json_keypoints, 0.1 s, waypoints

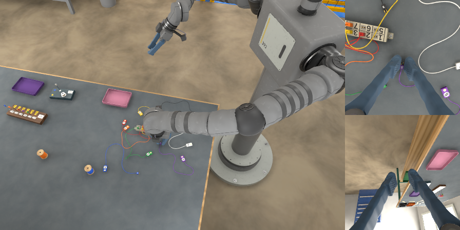R 551 -330 176, 55 -15 -82, 25 97 0, 24. L 640 108 22, -8 -15 -99, -87 50 0, 7. Camera 730 610 1016, -16 -52 -84, -95 31 -2
{"right": {"points": [484.3, -312.7, 274.4, 545.2, -351.7, 176.1, 556.5, -308.7, 176.0]}, "left": {"points": [650.0, 125.7, 140.5, 628.5, 114.8, 22.1, 651.9, 101.3, 22.2]}}

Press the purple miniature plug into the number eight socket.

{"right": {"points": [484.7, -312.5, 274.6, 545.6, -351.6, 176.3, 556.8, -308.6, 176.2]}, "left": {"points": [635.7, 120.6, 140.0, 621.2, 100.0, 21.8, 648.4, 98.9, 21.9]}}
